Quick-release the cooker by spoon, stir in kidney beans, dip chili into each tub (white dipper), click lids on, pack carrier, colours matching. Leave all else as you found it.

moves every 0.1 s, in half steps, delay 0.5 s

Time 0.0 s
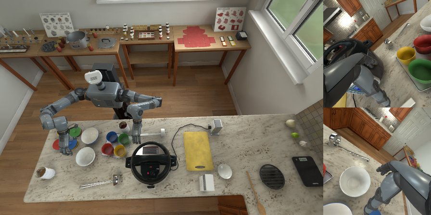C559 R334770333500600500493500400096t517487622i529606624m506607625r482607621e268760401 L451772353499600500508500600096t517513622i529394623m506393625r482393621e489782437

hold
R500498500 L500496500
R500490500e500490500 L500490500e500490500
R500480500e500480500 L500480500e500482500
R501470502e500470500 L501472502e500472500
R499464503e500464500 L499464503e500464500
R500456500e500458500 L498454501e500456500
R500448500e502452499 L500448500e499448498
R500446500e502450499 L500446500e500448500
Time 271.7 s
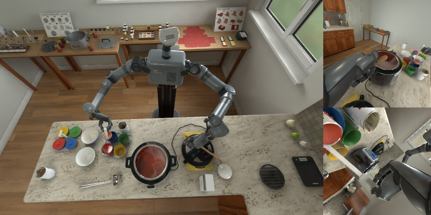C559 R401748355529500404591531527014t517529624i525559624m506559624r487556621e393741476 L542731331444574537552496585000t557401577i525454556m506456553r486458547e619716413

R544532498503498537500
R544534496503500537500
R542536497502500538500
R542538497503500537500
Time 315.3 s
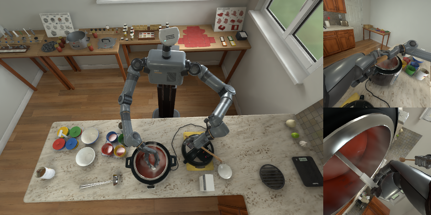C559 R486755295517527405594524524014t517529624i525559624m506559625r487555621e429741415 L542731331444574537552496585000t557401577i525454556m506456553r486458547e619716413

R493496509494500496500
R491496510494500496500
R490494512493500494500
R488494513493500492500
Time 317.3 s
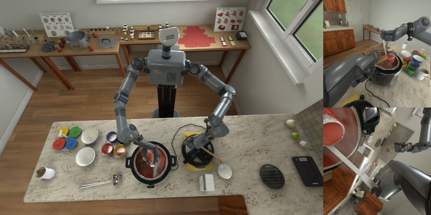C559 R487716292518522404595522523014t517529624i525559624m506558624r487554621e425726408 L542731331444574537552496585000t557401577i525454556m506456553r486458547e619717413

R462496540471500475500
R464500539474500476500
R474500527481500484500
hold
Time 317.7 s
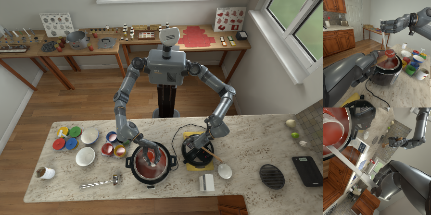C559 R488706292519516403596518522014t517529624i525559624m506558624r487554621e426721406 L542732331444574537552496585000t557401577i525454556m506456553r486458547e619717413

hold
hold
R501500502
hold
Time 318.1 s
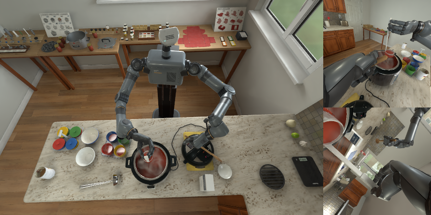C559 R480704301520493402598505519014t517529624i525559624m506559624r487555621e423738416 L542731331445574537552496585000t557401577i525454556m506456553r486458547e619717413

hold
hold
hold
Rt504535485i498480491r499498499
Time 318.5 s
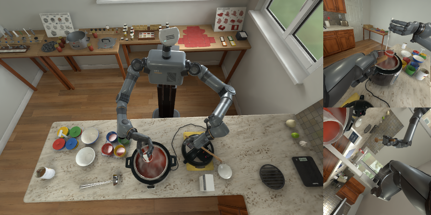C559 R480704301520491402598504519014t517529624i525559624m506559624r487555621e423741417 L542731331444574537552496585000t557401577i525454556m506456553r486458547e619717413

hold
hold
hold
hold
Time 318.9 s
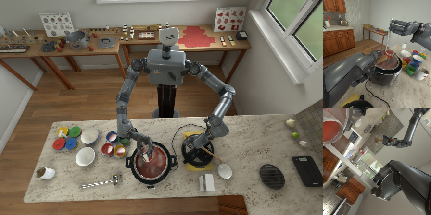C559 R480704301520491402598504519014t517529624i525559624m506559624r487555621e423741417 L542731331444574537552496585000t557401577i525454556m506456553r486458547e619717413

hold
hold
hold
hold
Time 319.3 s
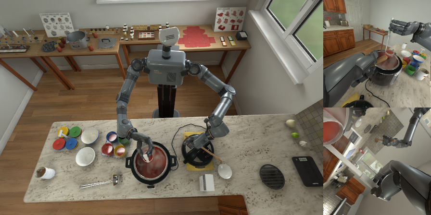C559 R480704301520491402598504519014t517529624i525559624m506559624r487555621e423741417 L542731331444574537552496585000t557401577i525454556m506456553r486458547e619717413

hold
hold
hold
hold
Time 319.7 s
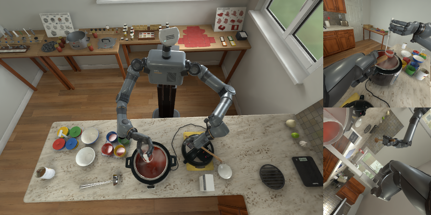C559 R480704301520491402598504519014t517529624i525559624m506559624r487555621e423741417 L542731331444574537552496585000t557401577i525454556m506456553r486458547e619717413

hold
hold
hold
hold
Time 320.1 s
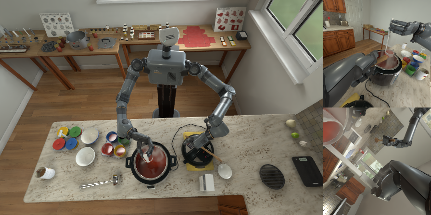C559 R480704301520491402598504519014t517529624i525559624m506559624r487555621e423741417 L542731331444574537552496585000t557401577i525454556m506456553r486458547e619717413

hold
hold
hold
hold
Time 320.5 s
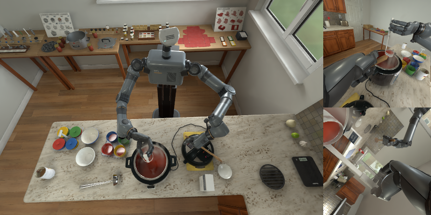C559 R480704301520491402598504519014t517529624i525559624m506559624r487555621e423741417 L542731331444574537552496585000t557401577i525454556m506456553r486458547e619717413

hold
hold
hold
hold
